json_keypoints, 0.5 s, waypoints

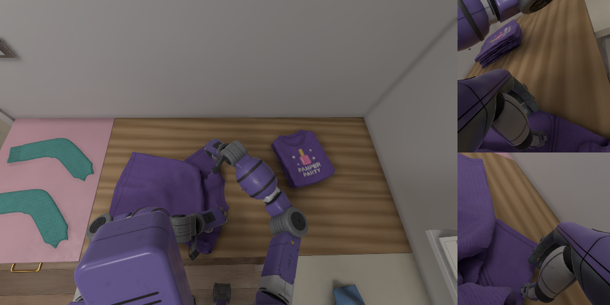R 659 -67 31, 1 1 -100, 79 61 1, 33, tips 15 23 125, 21 71 125, 4 71 125, -13 71 122. L 382 -80 31, 1 -1 -100, -51 86 -1, 33, tips 15 -23 124, 21 -71 125, 4 -71 125, -12 -71 122. Base. Camera 238 -102 903, 46 -3 -89, -1 -100 3
{"right": {"points": [657.7, -67.8, 151.4, 638.1, -83.0, 31.0, 680.3, -50.7, 31.8], "thumb": [15.0, 22.9, 124.7], "index": [21.0, 70.8, 125.2], "middle": [4.0, 71.3, 125.3], "ring": [-12.8, 71.1, 121.9]}, "left": {"points": [381.4, -78.8, 151.1, 368.9, -57.5, 30.7, 395.7, -103.1, 31.5], "thumb": [15.0, -23.0, 124.5], "index": [20.9, -70.8, 125.3], "middle": [4.3, -71.0, 125.3], "ring": [-12.4, -71.2, 121.7]}, "base": [0.0, 0.0, 0.000]}

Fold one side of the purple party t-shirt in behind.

{"right": {"points": [660.2, -66.8, 136.2, 640.4, -81.3, 15.8, 682.5, -48.5, 16.7], "thumb": [15.2, 22.7, 124.7], "ring": [-12.8, 70.6, 121.8]}, "left": {"points": [382.0, -76.9, 136.0, 369.4, -55.6, 15.6, 396.3, -101.5, 16.4], "thumb": [15.1, -22.5, 124.5], "index": [20.8, -71.1, 125.2]}, "base": [0.3, -0.4, 0.000]}
